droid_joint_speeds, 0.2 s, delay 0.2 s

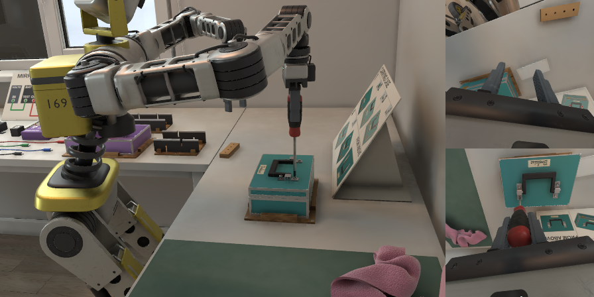R joints 97 25 -83 89 -83 100 -110, 461 -82 246, -1 0 -100, 9 100 0, 29. L joints 108 57 -100 127 101 -88 24, 341 201 201, 0 0 -100, 71 71 0, 52. Torso joints 350. Base. Camera 281 -1114 552, 1 94 -34, 100 -3 -6

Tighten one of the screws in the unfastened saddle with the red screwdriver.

[0.01, 0.01, -0.04, 0.00, 0.00, -0.04, 1.35, 1.00, 0.00, -0.01, 0.00, -0.01, 0.00, 0.00, 0.00, 0.53, 0.000, 0.000, 0.000, 0.00]
